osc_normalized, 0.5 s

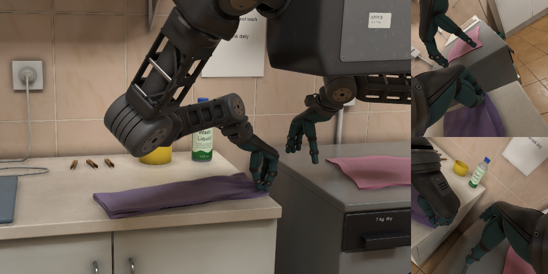R 347 -189 97, 1 0 -100, 100 -9 1, 95, tips 15 -8 124, 21 102 125, 4 102 125, -12 103 121. L 359 -77 23, -1 0 -100, 9 100 0, 0, tips 15 -38 124, 21 -52 126, 9 -52 126, -12 -48 122. Base. Camera -762 771 463, 83 -50 -22, -51 -86 3

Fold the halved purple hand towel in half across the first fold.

[0.000, 0.000, 0.000, 0.000, 0.000, 0.000, -0.99, 0.000, 0.000, 0.000, 0.000, 0.000, 0.000, 0.000, 0.000, 0.000, 0.000, 0.000, 0.000, 0.000, 0.000, 0.000, 0.000, 0.000, 0.000, 0.45, -0.035, 0.341, 0.149, 0.014, -0.269, 0.078, -0.005, -0.186, 0.042, -0.001, -0.113, 0.001, 0.000, 0.000, 0.000]
